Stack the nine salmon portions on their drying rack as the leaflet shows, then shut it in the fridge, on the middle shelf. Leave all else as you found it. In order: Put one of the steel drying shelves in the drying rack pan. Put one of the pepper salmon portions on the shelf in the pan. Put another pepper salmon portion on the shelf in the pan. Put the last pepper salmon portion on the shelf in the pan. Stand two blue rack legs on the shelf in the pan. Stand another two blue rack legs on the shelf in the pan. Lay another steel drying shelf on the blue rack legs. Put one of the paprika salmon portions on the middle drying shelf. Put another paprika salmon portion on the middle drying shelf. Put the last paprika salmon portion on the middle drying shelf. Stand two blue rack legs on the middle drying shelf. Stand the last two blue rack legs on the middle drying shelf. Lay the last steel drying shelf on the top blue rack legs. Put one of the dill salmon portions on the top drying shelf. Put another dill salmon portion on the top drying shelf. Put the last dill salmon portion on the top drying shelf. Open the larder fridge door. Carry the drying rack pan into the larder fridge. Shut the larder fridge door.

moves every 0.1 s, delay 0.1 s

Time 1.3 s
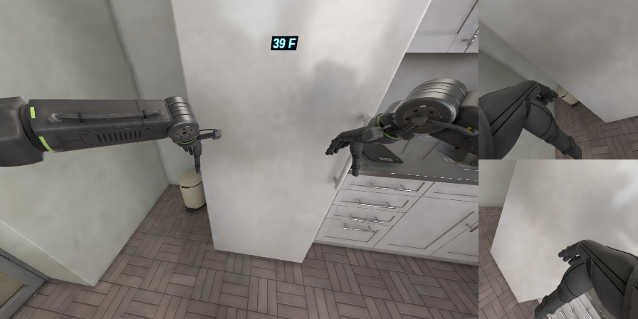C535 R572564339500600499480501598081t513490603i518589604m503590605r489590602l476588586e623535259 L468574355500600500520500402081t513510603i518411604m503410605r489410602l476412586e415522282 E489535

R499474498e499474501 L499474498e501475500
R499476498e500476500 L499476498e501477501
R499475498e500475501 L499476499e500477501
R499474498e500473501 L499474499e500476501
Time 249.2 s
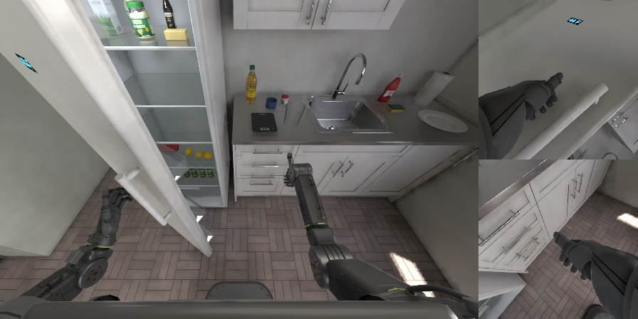C549 R552663363440572535580554526000t554580567i520568588m504571593r489566589l473557576e561622266 L419610308576478562565517426000t554420567i519432588m504430593r489434589l473442576e386585206 E500549

L497503486507478500500
L497502486507478500500
L497502486507478501500
L497502487507478501500
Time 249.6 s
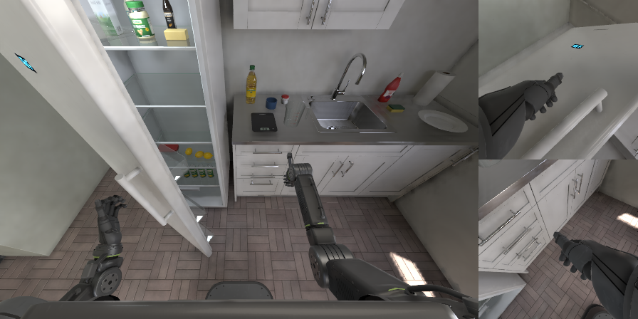C549 R552664363440572535580554526000t554580567i520568588m504571593r489566589l473557576e561622266 L417611304557472578582522448000t554420567i519432588m504430593r489434589l473442576e399596195 E500549

L500500488507479501500
L512490493507480502500e541523493
L527477499507482503500
L540466504508483504500
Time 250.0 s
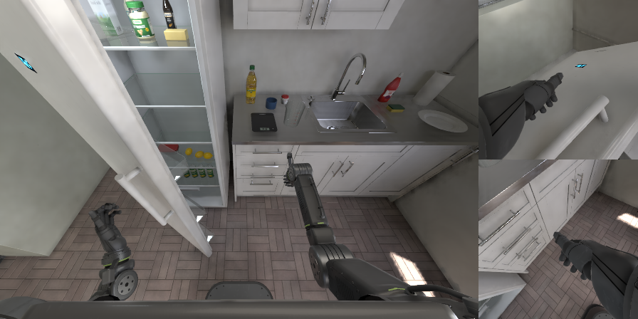C549 R552664364440572535580554526000t554580567i520568588m504571593r489566589l473557576e561622266 L416610301535466587592527473000t554420567i519432588m504430593r489434589l473442576e414605191 E500549

L548459507508484504500
L551456508509484505500e544527517
L549457508508485505500e528524524
L534470505506490504500e512516521
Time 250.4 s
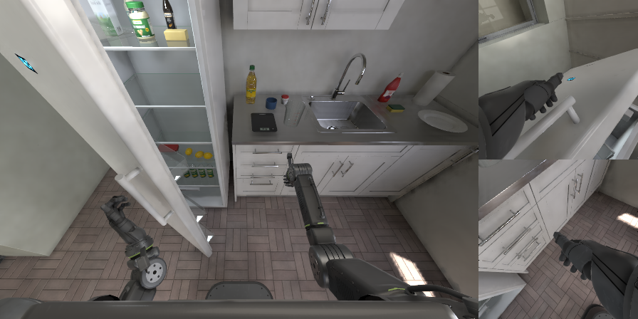C549 R552664364440572535580554526000t554580567i520568588m504571593r489566589l473557576e561622266 L431598303518459589594533496000t554420567i519432588m504430593r489434589l473442576e432614193 E500549

Le503507512
hold
L500499498
hold
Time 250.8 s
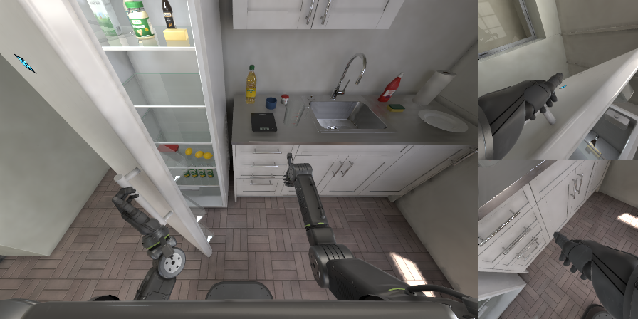C549 R552664363440572535580554526000t554580567i520568588m504571593r489566589l473557576e561622265 L439590304511455589593536506000t554420567i519432588m504430593r489434589l473442576e435618198 E500549

hold
L501499499500500500500
L510491500501497501500e502505508
L526475502504492503500e507512521
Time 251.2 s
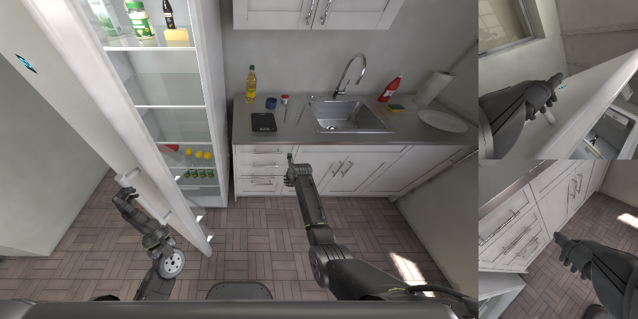C549 R552664363440572535580554526000t554580567i520568588m504571593r489566589l473557576e561622266 L439590304512455589593536506000t554420567i519432588m504430593r489434589l473442576e435618198 E500549

L538461506507490505500e505519538
L542453512509492507500e498520553
L541451519509497509500e495519561
L537450524510502510500e493515566
